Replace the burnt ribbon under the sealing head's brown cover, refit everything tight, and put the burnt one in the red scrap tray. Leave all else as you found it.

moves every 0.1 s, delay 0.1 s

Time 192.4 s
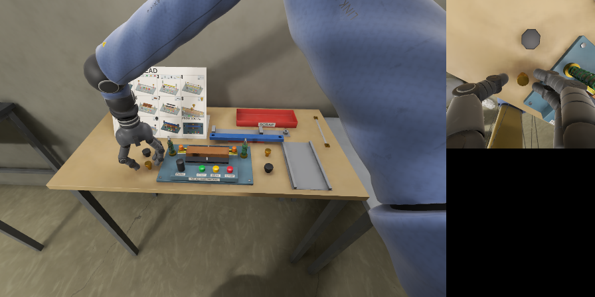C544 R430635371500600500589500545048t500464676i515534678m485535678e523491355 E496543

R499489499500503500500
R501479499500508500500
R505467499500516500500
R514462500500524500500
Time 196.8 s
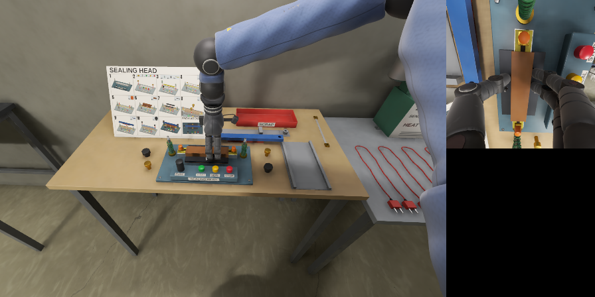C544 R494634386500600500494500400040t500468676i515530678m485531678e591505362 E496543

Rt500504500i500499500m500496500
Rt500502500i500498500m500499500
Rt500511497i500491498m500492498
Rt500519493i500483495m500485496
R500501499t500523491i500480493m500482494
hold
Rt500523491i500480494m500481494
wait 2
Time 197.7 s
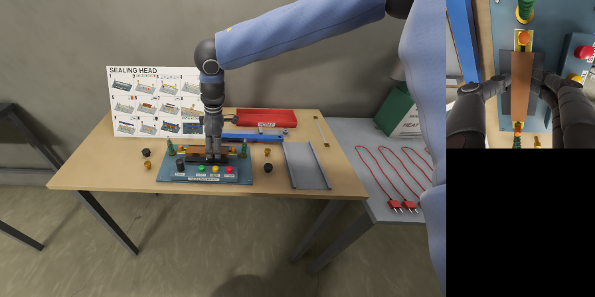C544 R494634386500600500494500400033t500472676i515528678m485528677e591506362 E496543

R499495499
R499490499
R499485499
R499481499
R500473499
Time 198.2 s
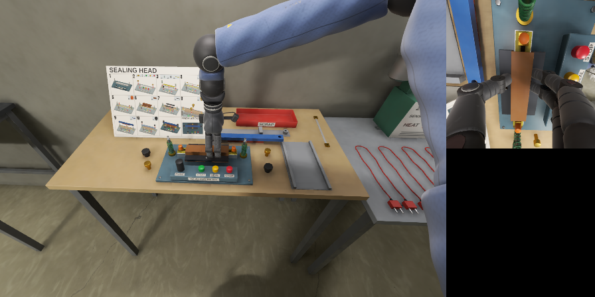C544 R494631386500600500494500400033t500472676i515528678m485528678e591504361 E496543

R501465499
R505456499e510476486
R511449498e515472482
R522448497e524473478
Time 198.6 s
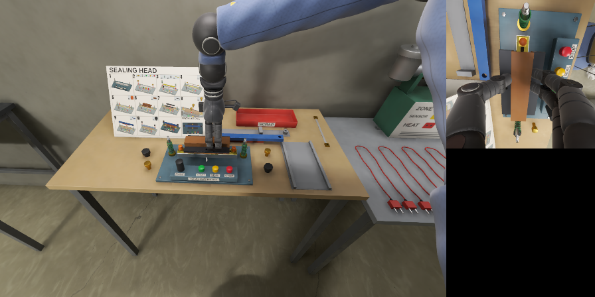C544 R495617386500600500494500400033t500472676i515528678m485528678e594496357 E496543

R532454497e531475475
R542466497e534471469
R550477497e538477469
R555489496e544492473
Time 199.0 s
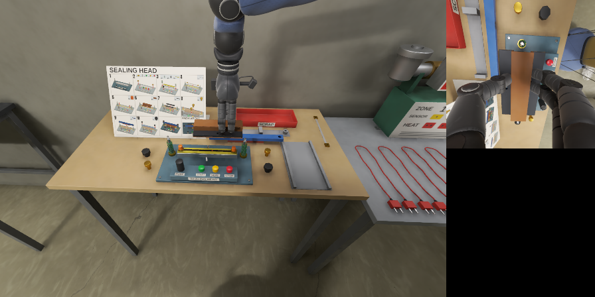C544 R508599385500600500494500400033t500472676i515528678m485528678e606484346 E496543

R556499496e547505478
R556507496e546511480
R554510496e544514480
R553514495e543517480
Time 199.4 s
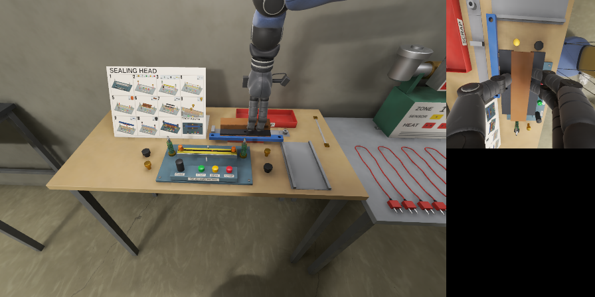C544 R531598384499600500494500400033t500472676i515528678m485528678e625483335 E496543

R553515495e542519479
R553516495e541519478
R553516495e540520477
R553516496e539521476
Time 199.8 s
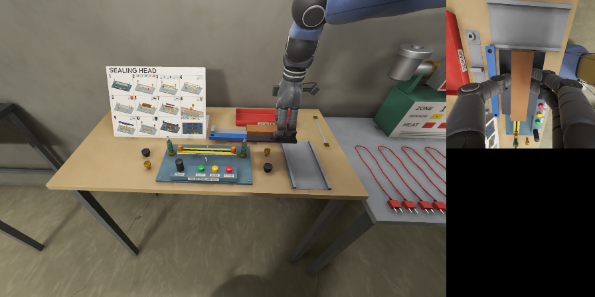C544 R554605382499600500494500400033t500472676i515528678m485528678e643490326 E496543

R552517496e537523476
R550522496
R545528496e533534481
R534535497e525534489
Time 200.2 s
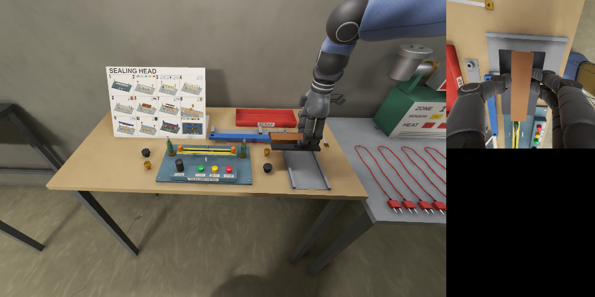C544 R576614381499600500494500400033t500472676i515528678m485528678e658499316 E496543

R522537498e516528496
R510530499e508518501
R502519499e503511503
R499507499
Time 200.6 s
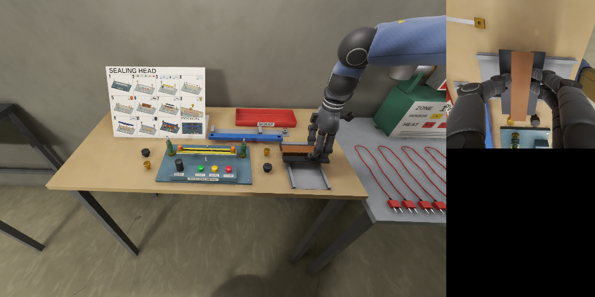C544 R587629380500600499494499400033t500472676i515528678m485528678e665510313 E496543

hold
hold
hold
hold
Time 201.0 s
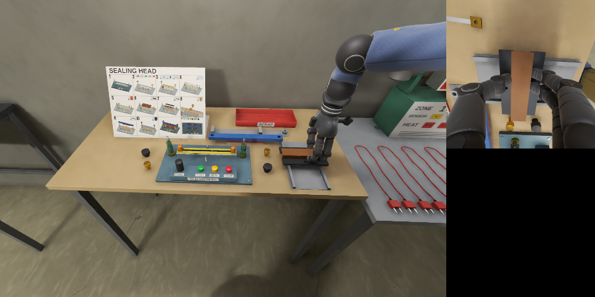C544 R588632380500600500494500400033t500472676i515528678m485528678e665511314 E496543

hold
hold
R498497500
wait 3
R499499499
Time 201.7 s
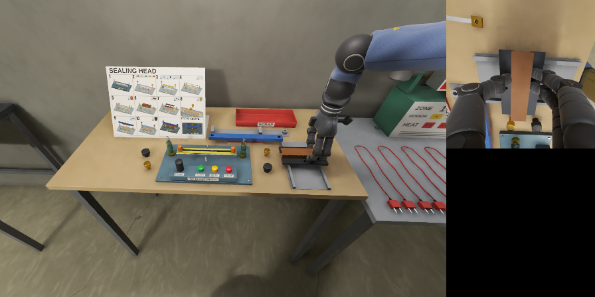C544 R587632380500600500494500400033t500472676i515528678m485528678e665511314 E496543

R499500499
R499501499
R499501499
R499501499
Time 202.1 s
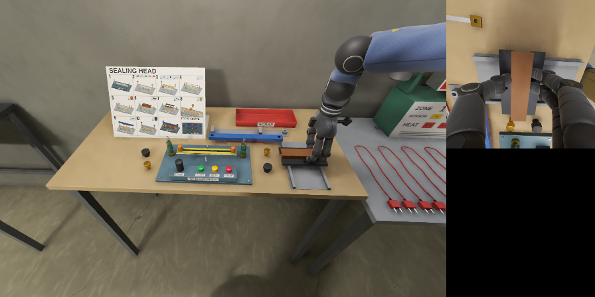C544 R587633380500600500494500400033t500472676i515528678m485528678e665511315 E496543

R499502499
R499501498
R499498499
R499498499
hold
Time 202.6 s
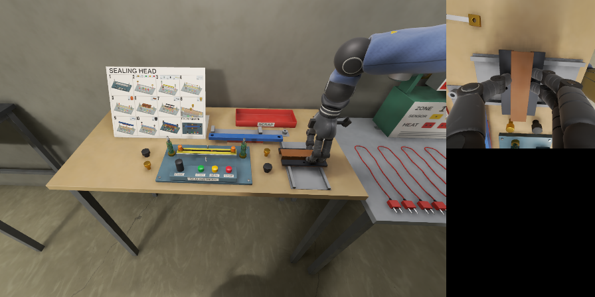C544 R587633381500600500494500400033t500472676i515528678m485528678e665512315 E496543

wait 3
R499497499t500520493i500483495m500484495
Rt500508497i500493498m500493498
R499497499t500499500i500501500m500501500
R499496499t500498500i500502500m500502500
R499492499t500498500i500503500m500503500
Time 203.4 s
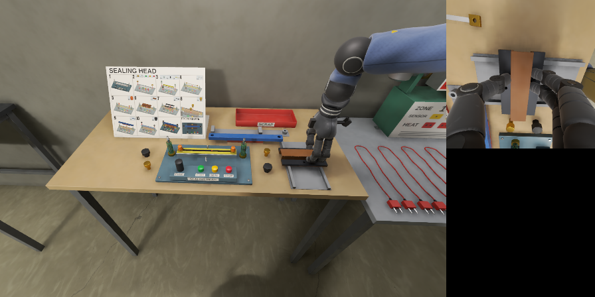C544 R587633380500600500494500400036t500470676i515529678m485529678e665512315 E496543

R499488499t500497500i500504500m500504500
R499486499t500494500i500505500m500505500
R499487498
R500492498i500503500
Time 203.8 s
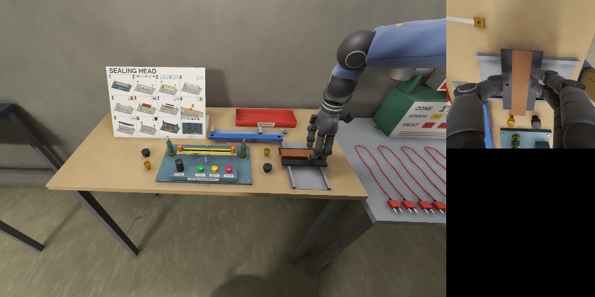C544 R587629381500600500494500400046t500465676i515533678m485534678e665511314 E496543

hold
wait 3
Rt500499500m500501500
Rt500492503i500508502m500508502
Rt500474506i500526505m500525505
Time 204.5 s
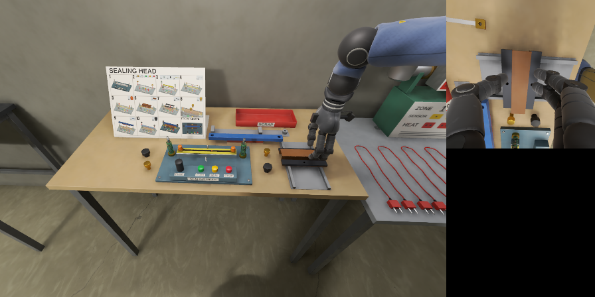C544 R587628380500600500494500400050t500463676i515535678m485535678e666510313 E496543

Rt500457503i500541503m500543503
Rt500459498i500540498m500544498
Rt500470494i500531495m500531495
Rt500483495
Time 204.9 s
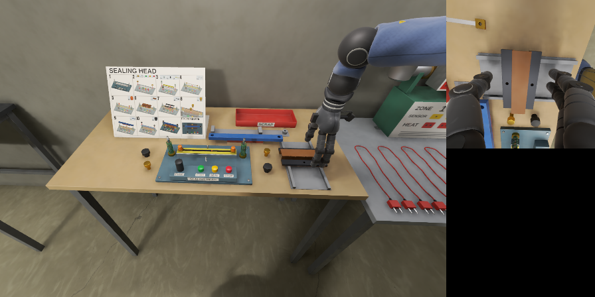C544 R587628380500600500494500400129t500423681i515573682m485575682e666510313 E496543

hold
Rt500497499
R498498499t500505501i500496500m500496500
R492498500t500513501i500488500m500488500
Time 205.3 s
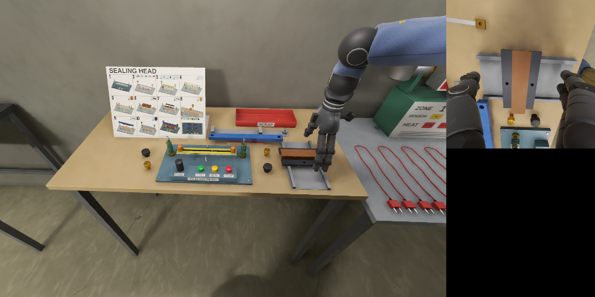C544 R587628380500600500494500400152t500407676i515590678m485590678e666510313 E496543

R485498500t500513500
R477498500t500510499i500490499m500490499
R471498500t500507499i500490499m500490499e483493517
R468498501t500506500i500489500m500489500e481492519
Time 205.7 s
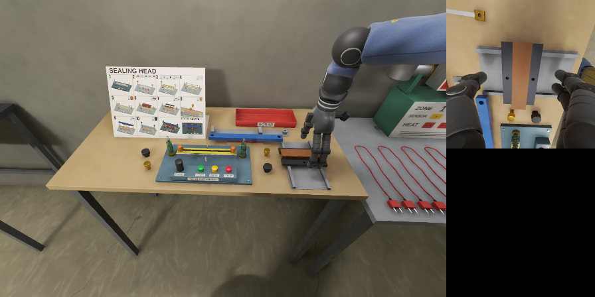C544 R582627381500600500494500400134t500421677i515577678m485577678e662509317 E496543

R467497501t500506500i500488500m500488500e481494519
R468497501t500507500i500488500m500487500e482496518
R469498500t500507500i500488500m500488500e481497518
R468498500t500508500i500488500m500488500e481497518
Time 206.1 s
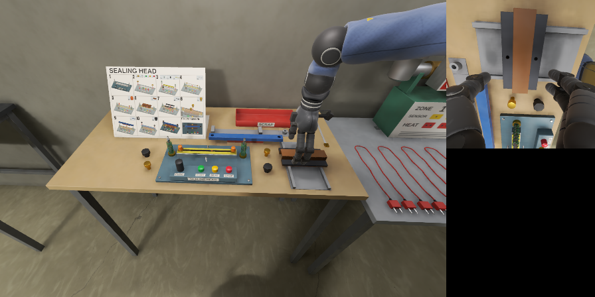C544 R569627382500600500494500400111t500429677i515563678m485562678e653505325 E496543

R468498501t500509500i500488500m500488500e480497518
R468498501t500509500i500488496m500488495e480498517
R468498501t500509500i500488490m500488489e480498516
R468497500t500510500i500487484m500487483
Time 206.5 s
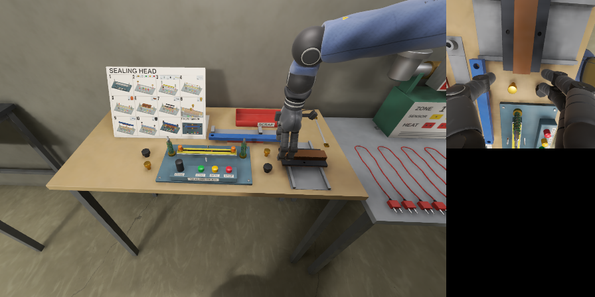C544 R556627382500600500494500400086t500439677i515548677m485547677e644503333 E496543

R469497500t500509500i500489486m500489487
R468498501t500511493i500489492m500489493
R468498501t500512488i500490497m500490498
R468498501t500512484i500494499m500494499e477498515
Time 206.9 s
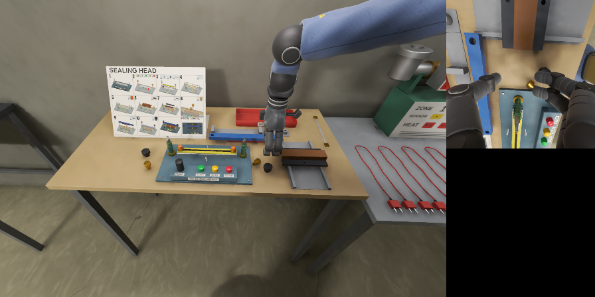C544 R543626383500600500494500400058t500452675i515532661m485532661e634501340 E496543

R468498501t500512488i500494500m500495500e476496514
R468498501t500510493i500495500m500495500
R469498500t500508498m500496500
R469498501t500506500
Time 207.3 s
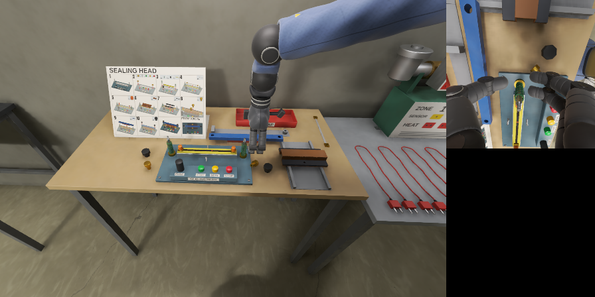C544 R530626384500600500494500400034t500468659i515524660m485524660e623499347 E496543

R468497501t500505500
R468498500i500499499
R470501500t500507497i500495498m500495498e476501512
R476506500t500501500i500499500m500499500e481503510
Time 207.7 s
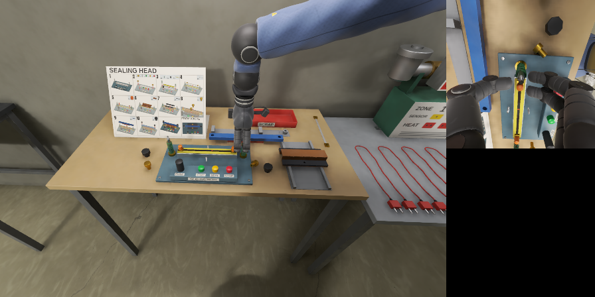C544 R517626385500600500494500400025t500474659i515522660m485522660e612500352 E496543

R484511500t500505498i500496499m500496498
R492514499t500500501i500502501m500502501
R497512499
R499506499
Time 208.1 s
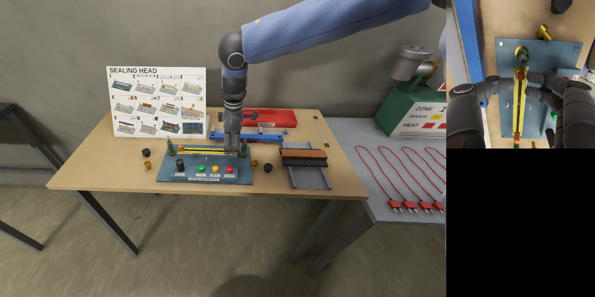C544 R510630385500600500494500400018t500479657i515519659m485519659e605501356 E496543

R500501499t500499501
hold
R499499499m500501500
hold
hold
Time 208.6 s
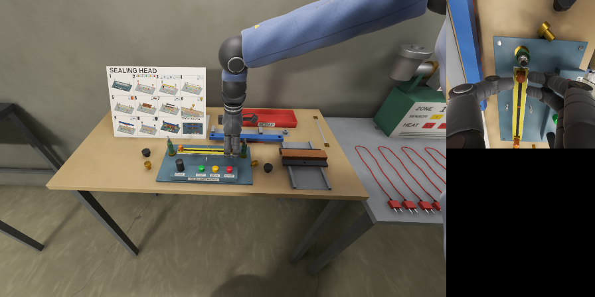C544 R510632385500600500494500400022t500477659i515521660m485521660e605503357 E496543

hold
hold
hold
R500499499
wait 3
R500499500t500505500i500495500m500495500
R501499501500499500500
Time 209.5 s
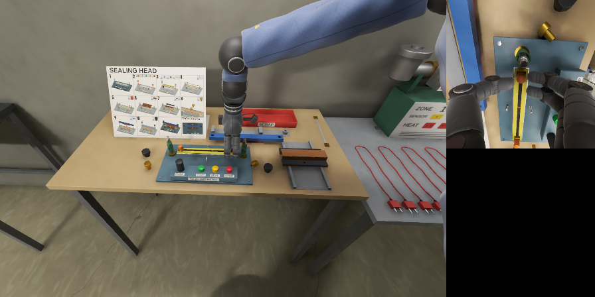C544 R510632385500600500494500400022t500477659i515521660m485522660e605503357 E496543

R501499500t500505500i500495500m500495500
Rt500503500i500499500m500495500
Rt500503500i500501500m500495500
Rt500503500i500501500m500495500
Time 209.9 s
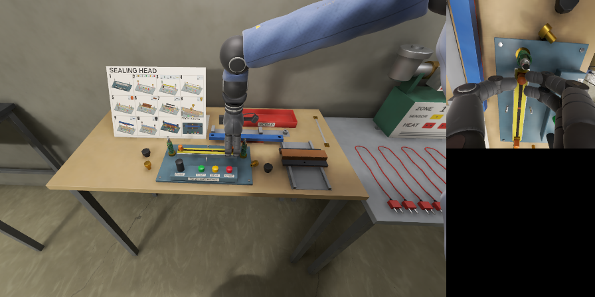C544 R511632385500600500495500400012t500483659i515517660m485516660e606503356 E496543

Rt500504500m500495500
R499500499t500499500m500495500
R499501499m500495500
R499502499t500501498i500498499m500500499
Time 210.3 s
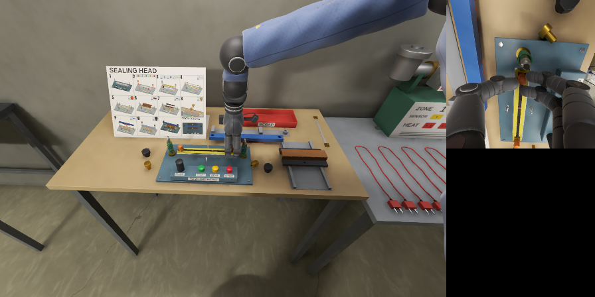C544 R511633386500600500495500400007t500485659i515518660m485510660e606503356 E496543

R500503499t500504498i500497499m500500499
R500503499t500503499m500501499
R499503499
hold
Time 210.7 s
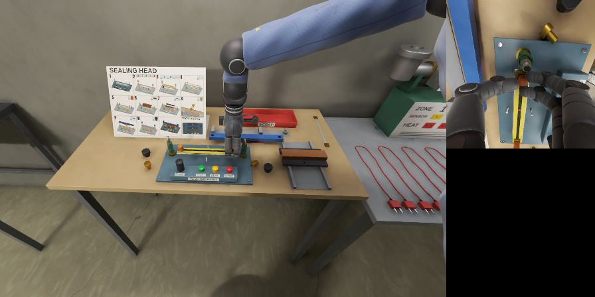C544 R511634386500600500495500400005t500486658i515517660m485509659e606504357 E496543

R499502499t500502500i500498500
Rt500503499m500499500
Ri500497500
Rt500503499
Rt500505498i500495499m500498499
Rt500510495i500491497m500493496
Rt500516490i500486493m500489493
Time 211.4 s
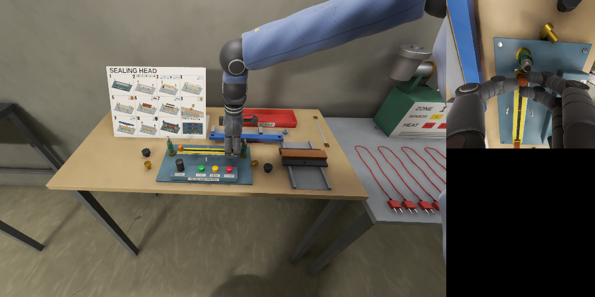C544 R511634386500600500495500400003t500487657i515517659m485507658e605504357 E496543

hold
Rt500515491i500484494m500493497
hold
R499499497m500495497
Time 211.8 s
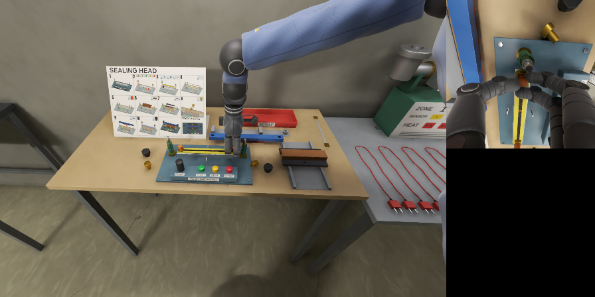C544 R511634386500600500495500400000t500489656i515516658m485500655e605504357 E496543

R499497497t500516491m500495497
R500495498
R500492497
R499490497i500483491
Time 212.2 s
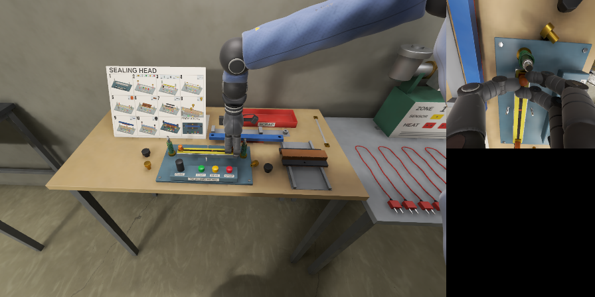C544 R511634386500600499495499400000t500489658i515517660m485500656e606504357 E496543

R499488497
R499489498i500481490m500494496
Rt500511494i500484492m500496498
Rt500508497i500486494m500499500
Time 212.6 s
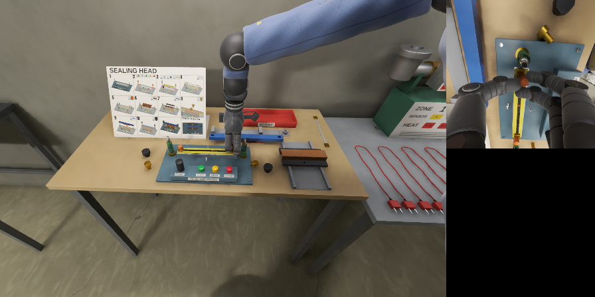C544 R511630385500600500495500400000t500490657i515517661m485500656e606502356 E496543

Rt500506498i500488495m500500501
hold
R499497499t500506497i500489495
R499495499t500505497i500490495m500501500
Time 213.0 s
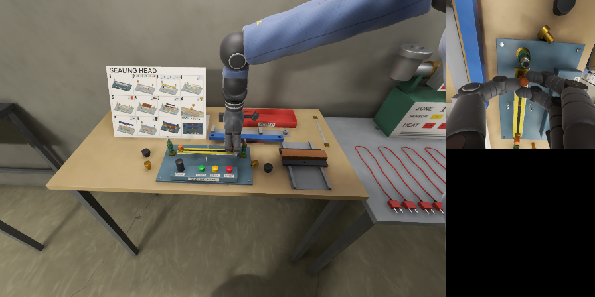C544 R511630385500600500495500400000t500489658i515517661m485501657e606502356 E496543

R499493499t500504498e500495498
R499491499i500491495m500502500
R499491499t500503499m500501501
Rm500501501
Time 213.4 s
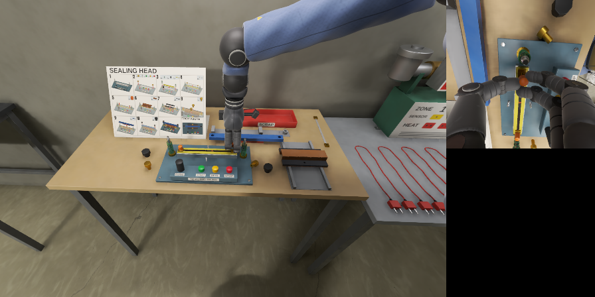C544 R511627386500600500495500400000t500489659i515517661m485503657e606500355 E496543

Ri500491496m500501501
R499498499t500503498i500492496
hold
hold
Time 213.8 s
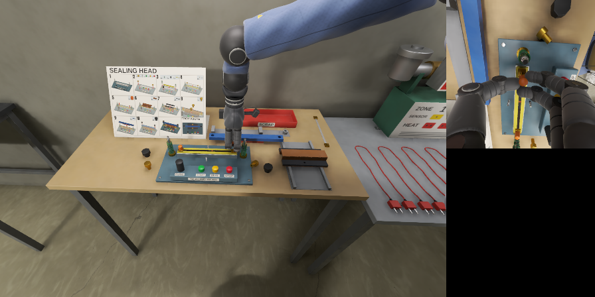C544 R511627386500600500495500400000t500488659i515517661m485504658e606499355 E496543

hold
R499493499500497500500
R496485499500493500500
R487475501500488500500
R476469503500485500500i500493497
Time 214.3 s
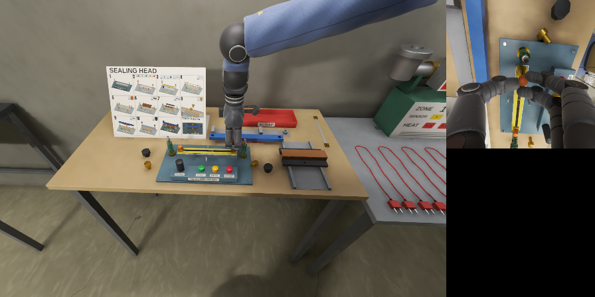C544 R510624385500600500500500400000t500488659i515517661m485504658e606498354 E496543

R463472506500482499500e467481502
R452480508500479499500e456484506
R446489509500478500500e449491509
R445495510500478500500t500504498i500492496e449496510
